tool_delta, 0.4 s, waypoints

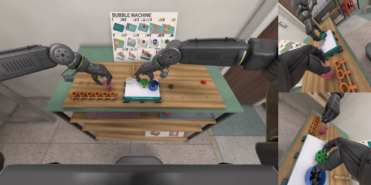R 27 411 361, 0 100 -4, -93 1 36, 42, tips 12 12 104, 20 66 105, 6 66 106, -9 36 47, -18 35 43. L -167 399 339, 2 100 2, -96 2 -27, 18, tips 13 -24 104, 20 -54 105, 5 -55 105, -8 -34 56, -18 -33 50. Base. Head 0 54. Camera 523, 0 82 58, 100 0 0

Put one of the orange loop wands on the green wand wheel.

R474455455500499500505t501498500i500503500m499503500r500498505l500498505 L512477545504499538482t500491497i500506498m500506498r500501499l500500499 B500500500
